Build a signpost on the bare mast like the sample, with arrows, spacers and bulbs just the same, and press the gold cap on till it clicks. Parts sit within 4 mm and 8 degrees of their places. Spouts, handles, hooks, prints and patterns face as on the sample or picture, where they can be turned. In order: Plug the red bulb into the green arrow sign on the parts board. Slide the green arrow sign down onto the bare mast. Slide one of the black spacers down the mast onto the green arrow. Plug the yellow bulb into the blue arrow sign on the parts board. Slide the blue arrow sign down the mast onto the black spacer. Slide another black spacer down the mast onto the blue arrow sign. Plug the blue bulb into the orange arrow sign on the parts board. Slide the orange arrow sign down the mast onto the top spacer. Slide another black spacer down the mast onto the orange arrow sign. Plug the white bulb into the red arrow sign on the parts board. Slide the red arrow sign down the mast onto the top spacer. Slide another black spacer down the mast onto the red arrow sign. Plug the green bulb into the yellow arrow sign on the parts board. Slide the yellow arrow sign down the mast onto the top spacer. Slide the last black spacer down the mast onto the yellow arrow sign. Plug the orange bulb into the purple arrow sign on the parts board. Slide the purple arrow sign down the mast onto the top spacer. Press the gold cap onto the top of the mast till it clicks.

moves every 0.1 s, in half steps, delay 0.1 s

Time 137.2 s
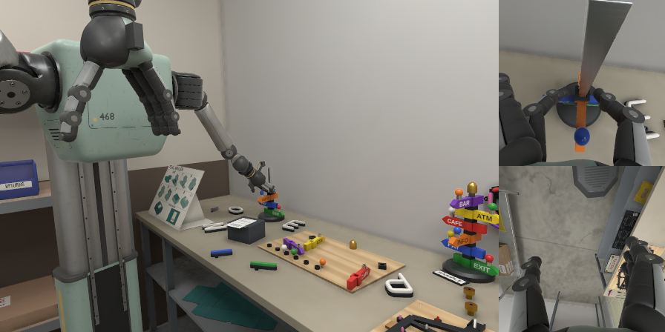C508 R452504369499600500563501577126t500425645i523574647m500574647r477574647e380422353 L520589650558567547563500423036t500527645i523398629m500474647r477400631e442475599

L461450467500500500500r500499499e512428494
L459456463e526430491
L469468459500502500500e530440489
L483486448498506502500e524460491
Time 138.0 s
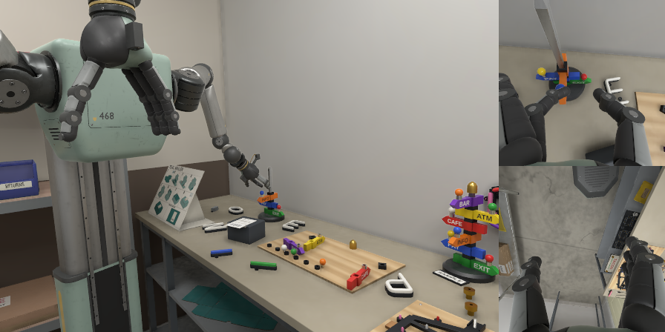C508 R452504369499600500563501577126t500425645i523574647m500574647r477574647e380422353 L513578630559569541558500418036t500527645i523397629m500474647r477398629e450454596

L525504377494522508500e534490493
L527502381496522508500e568488486
L527506381496522508500e607490475
L525512381496522508500e609500471
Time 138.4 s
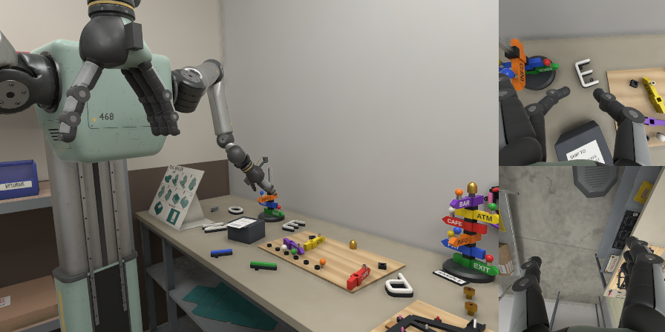C508 R451504369499600500563500577126t500425645i523574647m500574647r477574647e380422353 L519580600560575528542500409036t500527645i523397629m500474647r477398629e461451594

L523520377496522508500e581514478
L519526381496520508500
L515532382496522508500
L509540386496522508500
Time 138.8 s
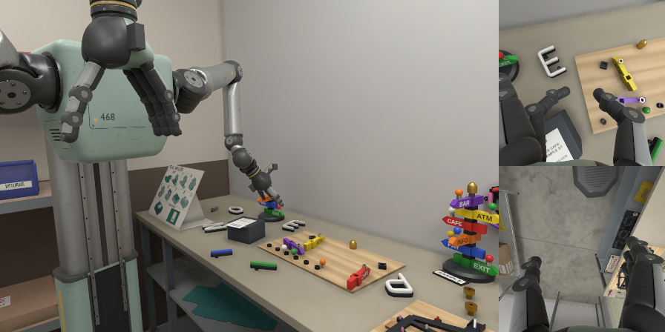C508 R452504369499600500563501577126t500425645i523574647m500574647r477574647e380422353 L524586573558580517527500404036t500527645i523397629m500474647r477398629e480453589

L505550388496522510500
L503558394498522510500
L501564402500520510500
L496562418500518508500
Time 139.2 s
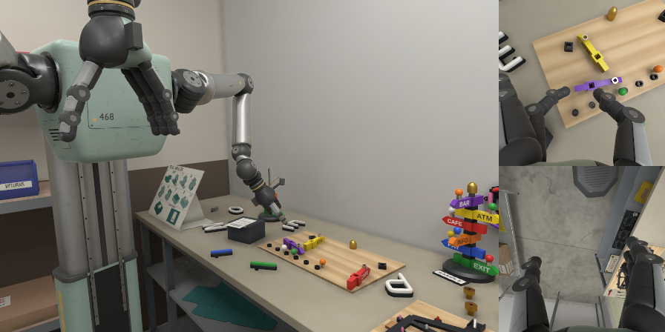C508 R451504369499600500563500577126t500425645i523574647m500574647r477574647e380422353 L525596551554584507513500401036t500527645i523397629m500474647r477398629e491467587

L492554434498514506500
L491536460498508504500
L491520478500506502500
L494510488
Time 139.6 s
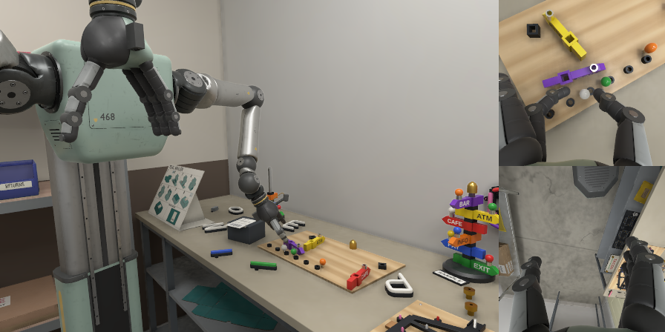C508 R452504369499600500563501577126t500425645i523574647m500574647r477574647e379422353 L524608536550586501502500400036t500527645i523397629m500474647r477398629e500480581

L496506494
L498502498
L498500498
hold
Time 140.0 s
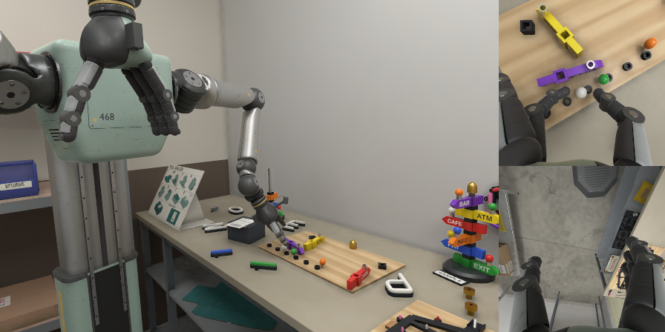C508 R452504369499600500563500577126t500425645i523574647m500574647r477574647e379422353 L524610535550586501501500400036t500527645i523397629m500474647r477398629e501482580

hold
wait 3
L496512500500502500500
L494524500
L494528500
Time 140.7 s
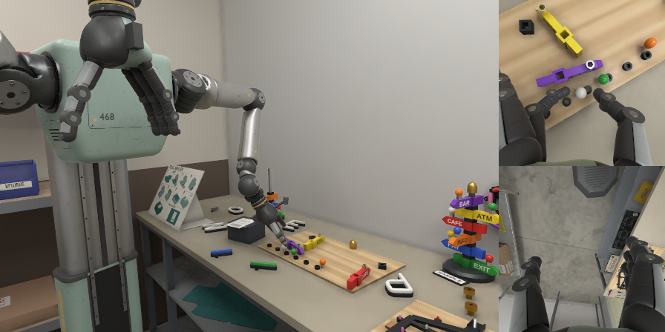C508 R452504369499600500563500577126t500425645i523574647m500574647r477574647e380422353 L524611535550587500501500400036t500527645i523397629m500474647r477398629e502483580

L496524502
L496514500
hold
hold
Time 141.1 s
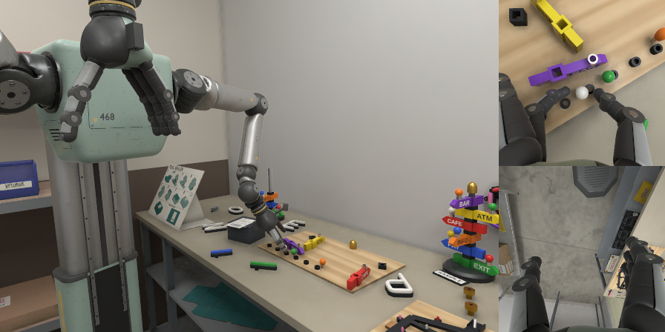C508 R452504369499600500563501577126t500425645i523574647m500574647r477574647e380422353 L524616535550587500500500400036t500527645i523397629m500474647r477398629e504487577

hold
Lt500496500m500503500
Lt500495500m500505500
Lt500495500
Lt500495500m500505500
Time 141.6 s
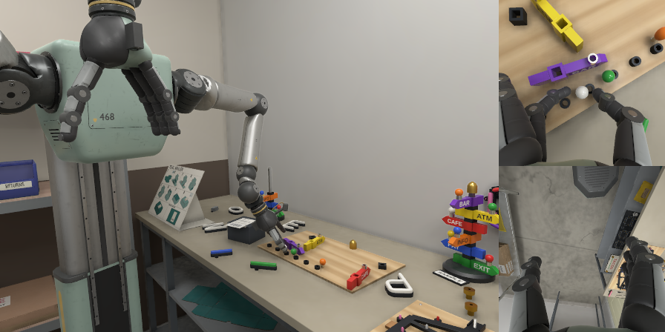C508 R452504369499600500563500577126t500425645i523574647m500574647r477574647e379422353 L523616535550587500500500400031t500525645i523397629m500476647r477398629e504487577

Lt500495500m500505500
Lt500495500m500505500
Lt500495500m500505500
Lt500495500m500505500
